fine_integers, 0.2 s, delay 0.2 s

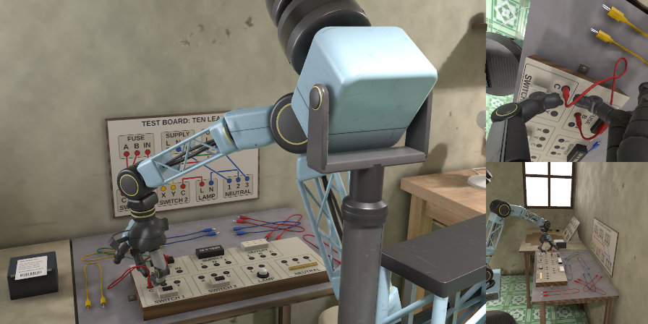R 613 259 886, 4 -5 -100, 99 15 3, 20, tips 0 -23 158, 30 124 157, 0 20 161, -30 121 160. Camera -469 645 1519, 82 -51 -27, -53 -85 0
61271,25870,88562,20071,23349,-227,1977,0,-2273,15787,3034,12423,15701,0,2034,16061,-3034,12101,16028

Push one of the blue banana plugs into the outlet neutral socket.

61367,25076,90269,20070,23348,-224,4813,0,-3778,16103,3034,12437,15685,0,3569,16241,-3034,12398,15732
